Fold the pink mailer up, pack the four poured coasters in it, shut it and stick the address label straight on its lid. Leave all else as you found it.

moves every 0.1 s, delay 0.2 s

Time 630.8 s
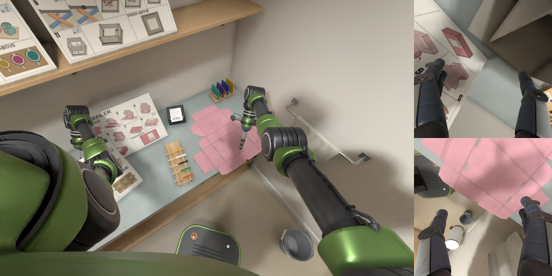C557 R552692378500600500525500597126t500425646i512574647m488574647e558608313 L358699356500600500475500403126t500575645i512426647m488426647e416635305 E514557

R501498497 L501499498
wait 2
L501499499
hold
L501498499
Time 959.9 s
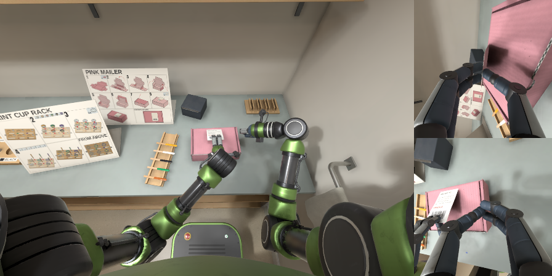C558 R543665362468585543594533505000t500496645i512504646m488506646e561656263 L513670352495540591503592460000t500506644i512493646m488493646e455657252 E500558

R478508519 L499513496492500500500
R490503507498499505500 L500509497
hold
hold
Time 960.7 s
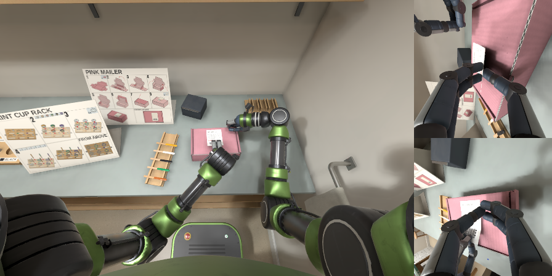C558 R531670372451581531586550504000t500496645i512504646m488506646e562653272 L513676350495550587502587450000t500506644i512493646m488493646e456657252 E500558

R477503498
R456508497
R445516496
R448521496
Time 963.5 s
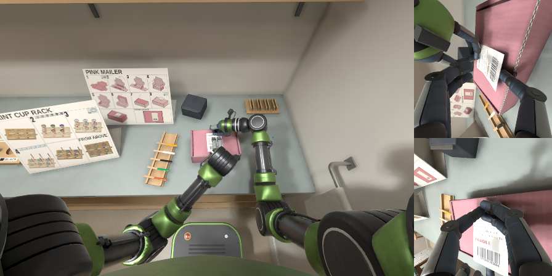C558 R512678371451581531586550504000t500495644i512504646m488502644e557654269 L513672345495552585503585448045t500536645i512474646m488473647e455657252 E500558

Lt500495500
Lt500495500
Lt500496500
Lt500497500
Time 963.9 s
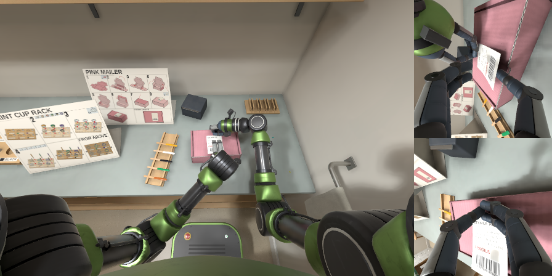C558 R512678371451581531586550504000t500495644i512503646m488503644e557654269 L513671342495553585503585447040t500530645i512474646m488473647e455657251 E500558

Lt500498500
hold
Lt500499500
hold
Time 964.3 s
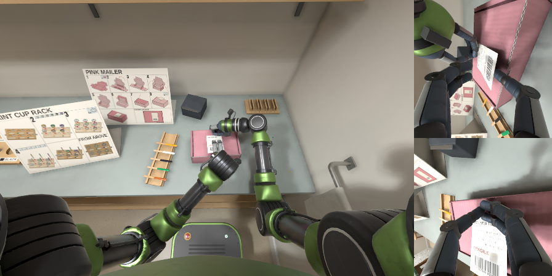C558 R512678371451581531586550504000t500495644i512503646m488503644e557654269 L513671342495553585503585447036t500527645i512474646m488473647e455657251 E500558

R500499499
R500493499500499500500
R499488499 L499500500t500501500
R500485499 L499499502
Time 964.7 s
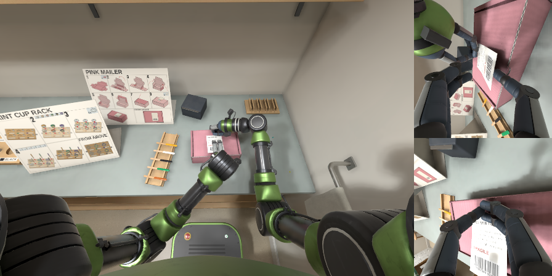C558 R512678371451581531586550504000t500495644i512503646m488503644e557654269 L513671342495553585503585447036t500526645i512474646m488473647e455657251 E500558

R500487499 L499499505
R500491498 L499500508
L499501510
L499501511
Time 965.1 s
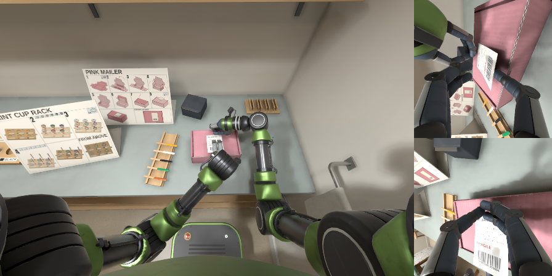C558 R512674371451581531586550505000t500495644i512503646m488506646e557654270 L513671343495553585503585447037t500527645i512474646m488473647e455657251 E500558

L499501510t500501500
L500500508
Rm500499500 L500500505t500501501
hold
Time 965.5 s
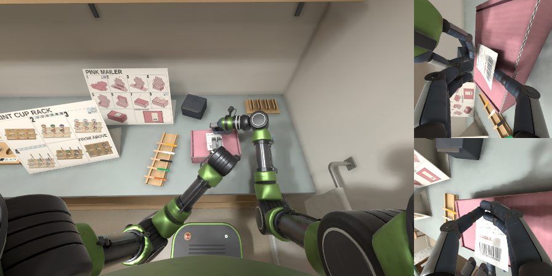C558 R512674371451581531586550505000t500495644i512503646m488506646e557654270 L513672347495553585503585447037t500528645i512474646m488473647e456656253 E500558

hold
Rt500502500
hold
L499499499t500499499
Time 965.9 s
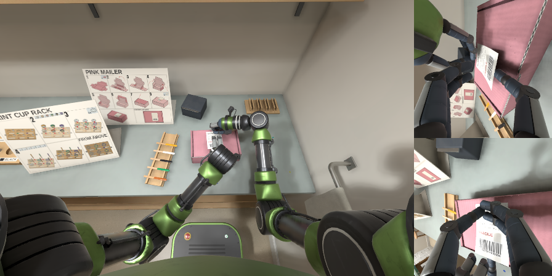C558 R512674371451581531586550505000t500495644i512503646m488506646e557654270 L513672347495553585503585447038t500528646i512474646m488473647e457656253 E500558

hold
R499501499
R499506499
R500510499
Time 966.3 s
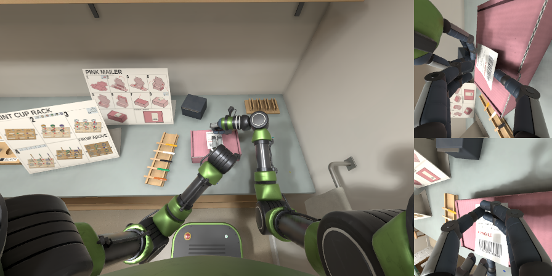C558 R512674371451581531586550505000t500496645i512504646m488506646e557654270 L513672347495553585503585447037t500527645i512474646m488473647e457656253 E500558

R500511499
R500510499
R500507499
hold
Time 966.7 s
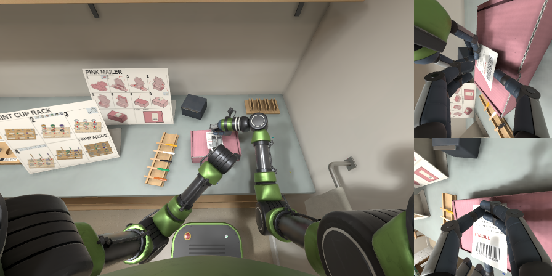C558 R512677371451581531586550505000t500496645i512504646m488506646e557654269 L513672347495553585503585447037t500527645i512474646m488473647e457656253 E500558

hold
R499502499
hold
hold
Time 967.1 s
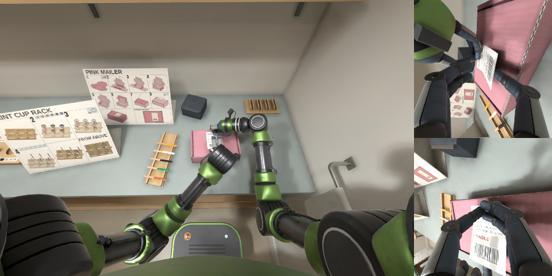C558 R512678371451581531586550505000t500495645i512504646m488504645e557654269 L513672348495553585503585447037t500527645i512474646m488473647e457656253 E500558

L500500498
L500501497t500501500
L500501495
Rm500502501 L500501494
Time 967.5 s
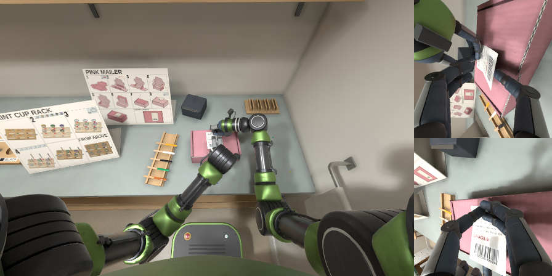C558 R512678371451581531586550505000t500495645i512504646m488504645e557654269 L513672347495553585503585447037t500527645i512474646m488473647e456656253 E500558

L500501493
L500501493
hold
hold
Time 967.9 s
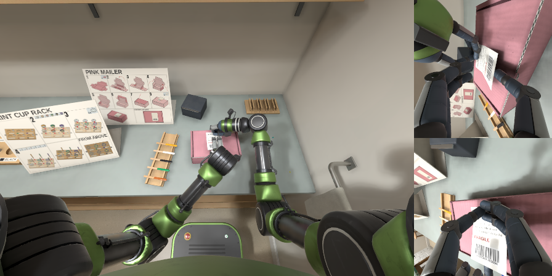C558 R512678371451581531586550505000t500495645i512504646m488504645e557654269 L513673346495553585503585447038t500528646i512474646m488473647e456657252 E500558

Lt500499500
hold
hold
hold
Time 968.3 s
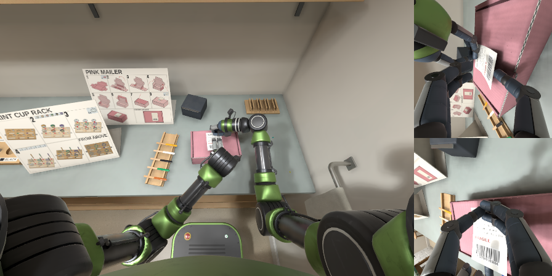C558 R512678371451581531586550505000t500495645i512504646m488504645e557654269 L513673345495553585503585447037t500528645i512474646m488473647e456657252 E500558

L499499497
L500499494
L500499491
L500498488
L500497486
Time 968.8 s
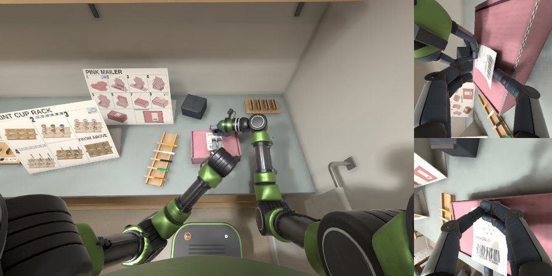C558 R512678371451581531586550505000t500495645i512504646m488504645e557654269 L513673345495553585503585447037t500527645i512474646m488473647e455657252 E500558

L500496485
L500497488
hold
hold
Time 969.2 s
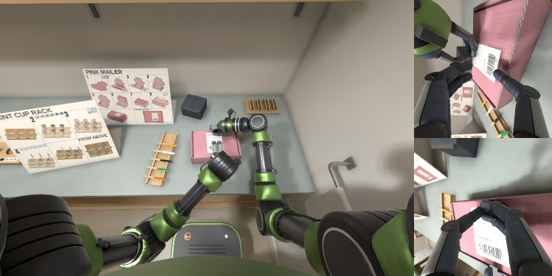C558 R512678371451581531586550505000t500495645i512504646m488504645e557654269 L513672341495553585503585447037t500527645i512474646m488473647e454657250 E500558

hold
hold
R499502499 L484495491501500500500t500509500i500492500m500492500
R499501499 L467491484503500500500t500515500i500485500m500486500
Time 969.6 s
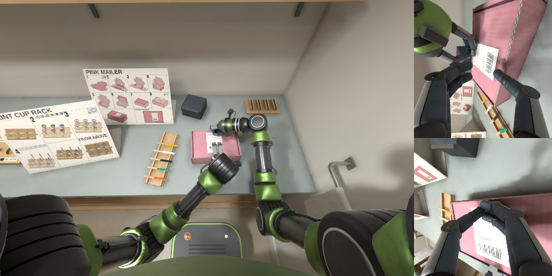C558 R512678371451581531586550505000t500495645i512504646m488504645e557654269 L513672339495553585503585447037t500527645i512474646m488473647e453657250 E500558

R498494499 L453487477504500500500
R498486497 L447485475505500500500i500491500m500491500
R499484485 L443484478505500500500
R500488474 L440484485505500501500
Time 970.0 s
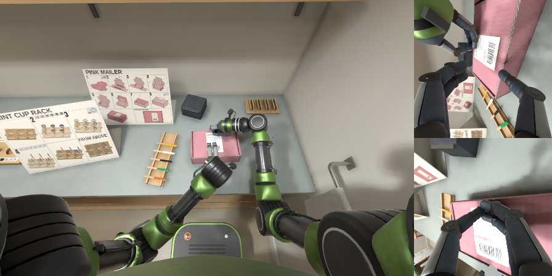C558 R512677371451581531586550505000t500495645i512504646m488505645e557654269 L504669335495551586503586449062t500540646i512461647m488462647e444657242 E500558

R501496474 L436484499504500501500
R501502482 L433484512504500501500
R500507492 L431485523
R500510498 L430486529503499501500
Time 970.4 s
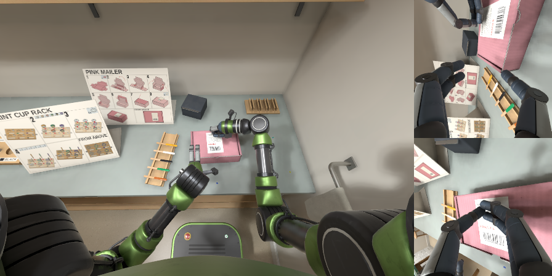C558 R512674365451581531586550505000t500496645i512504646m488506646e558656263 L486664332495547588503588453066t500542645i512459647m488459647e435655229 E500558

R500511500 L430486531504499501500
R500510499 L434486529
L451489521
R500502498 L471493511
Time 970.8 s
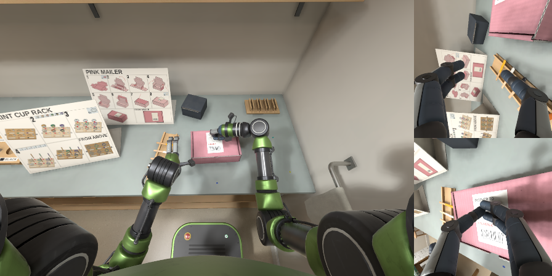C558 R512677364451581531586550505000t500496645i512504646m488506646e558656262 L464660340495544590503590456066t500542645i512459647m488459647e442654223 E500558

R500494499
R500486497
R501484486
R501488475
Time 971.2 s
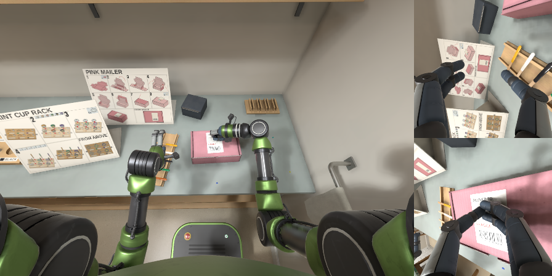C558 R512677364451581531586550505000t500496645i512504646m488505645e558656262 L454658345495543590502590457066t500542645i512459647m488459647e445655225 E500558

R501496474 L500499499501500500500
R501503482
R500507492
R500509498
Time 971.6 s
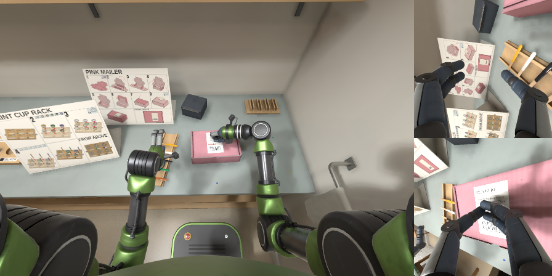C558 R512674358451581531586550505000t500496645i512504646m488506646e558657256 L454658345495542590502591458066t500542645i512459647m488459647e445655224 E500558

R500511500
R500511499
hold
R500502498
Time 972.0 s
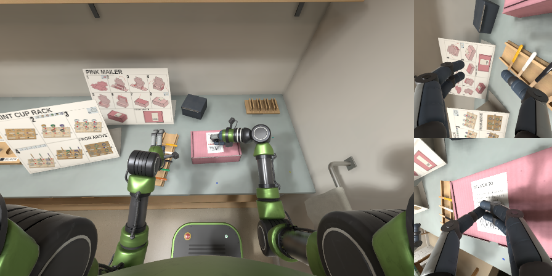C558 R512677357451581531586550505000t500496645i512504646m488506646e558657255 L454658345495542591502591458066t500542645i512459647m488459647e445655224 E500558

R500494498
R500486497
R501484486
R502487476
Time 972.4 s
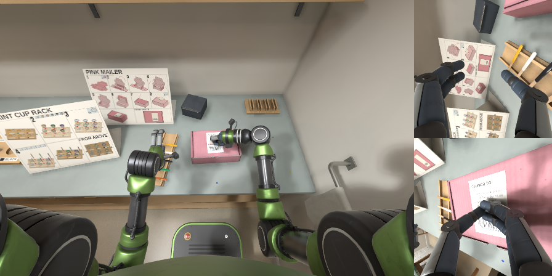C558 R512678357451581531586550505000t500496645i512504646m488506646e558657256 L454658345495542591502591458066t500542645i512459647m488459647e445655225 E500558

R502496475
R501502483
R500507492
R500509498
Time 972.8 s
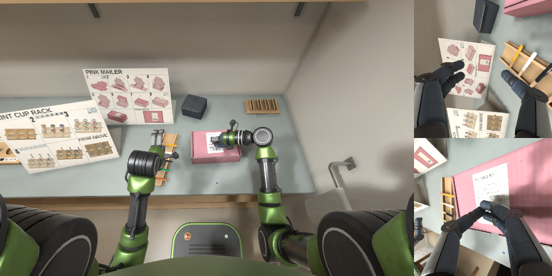C558 R513674351451581531586550505000t500496645i512504646m488506646e558657250 L454658345495542591502591458066t500542645i512459647m488459647e445655224 E500558

R500511499
R500511499
R500508499
hold
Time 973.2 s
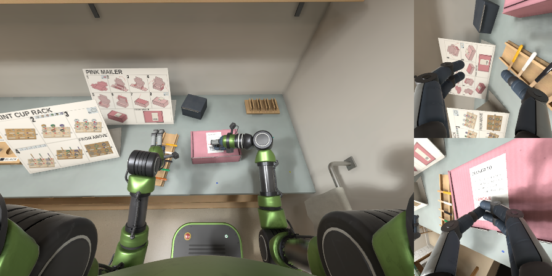C558 R513677350451581531586550505000t500496645i512504646m488506646e558657249 L454658345495542591502591458066t500542645i512459647m488459647e445655224 E500558

hold
R500502499
hold
hold
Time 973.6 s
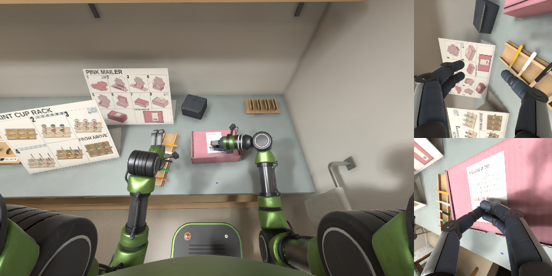C558 R513678350451581531586550505000t500495645i512504646m488504645e558657249 L454658345495542591502591458066t500542645i512459647m488459647e445655225 E500558

R501488499501501499500t500498500i500501500m500505501
R505475499502501498500t500484502i500516502m500518503
R521466501505501494500t500471502i500528502m500526503
R539465503509502489500t500468501i500533501m500532501
R555469504512503485500t500474499i500526499
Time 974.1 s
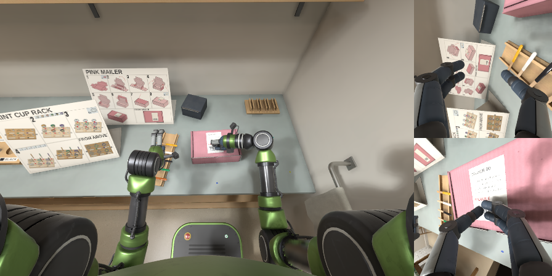C558 R515673350453582533587548505016t500483646i512515648m488517647e558657249 L454658345495542591502591458066t500542645i512459647m488459647e445655224 E500558

R562472505514503483500t500486499
R566474505514503482500t500494499
R567474505515503481500
R567474506515504481500
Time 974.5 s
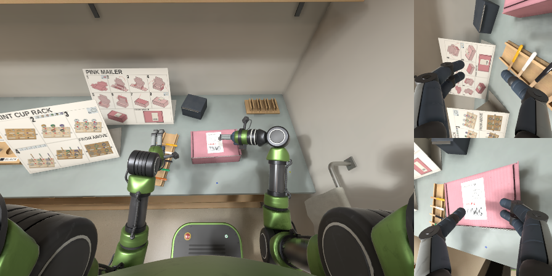C558 R533664352467583545594533508064t500458646i512540647m488540647e559657249 L454658345495542591502591458066t500542645i512459647m488459647e445655225 E500558

R567474506515504481500
R567475506515504481500
R564476505514504482500
R547482503510503487500
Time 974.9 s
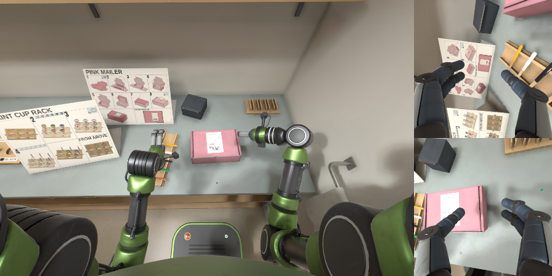C558 R554656355485579560599512508066t500458645i512541647m488541647e560657251 L454658345495542591502591458066t500542645i512459647m488459647e445655224 E500558

R527489501506502492500
R511495500
hold
hold
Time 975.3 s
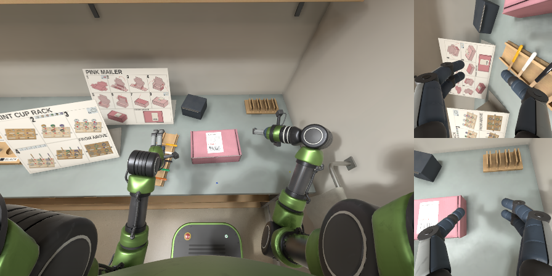C558 R566652356495574567600501507066t500458645i512541647m488541647e561657252 L454658345495542591502591458066t500542645i512459647m488459647e444655225 E500558

hold
hold
hold
hold
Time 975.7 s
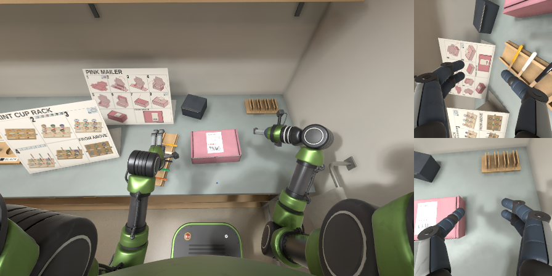C558 R566652356496574567600500506066t500458645i512541647m488541647e561657252 L454658345495542591502591458066t500542645i512459647m488459647e445655225 E500558

hold
hold
hold
hold
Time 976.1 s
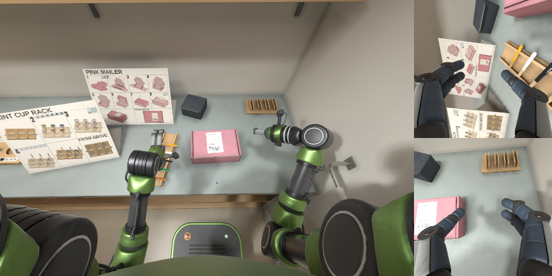C558 R566652356496574567600500506066t500458645i512541647m488541647e561657252 L454658345495542591502591458066t500542645i512459647m488459647e445655224 E500558

done
